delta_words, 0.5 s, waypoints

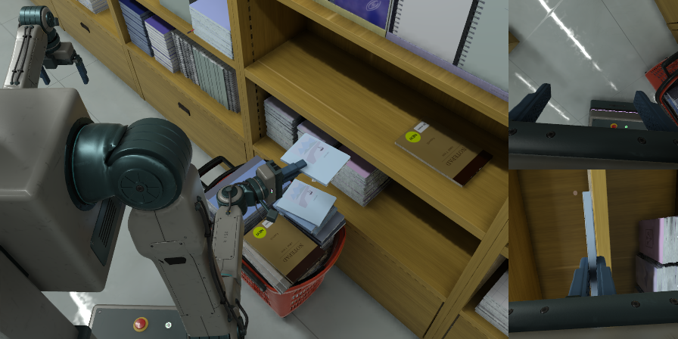R 55 993 789, 86 1 51, -1 100 -1, 8. L -630 927 1108, 0 100 0, 100 0 -5, 110. Camera 1373, -5 78 62, 100 7 0

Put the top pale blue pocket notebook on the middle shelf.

R right 85 up 16 away 87 cw 8 close 8 L right 0
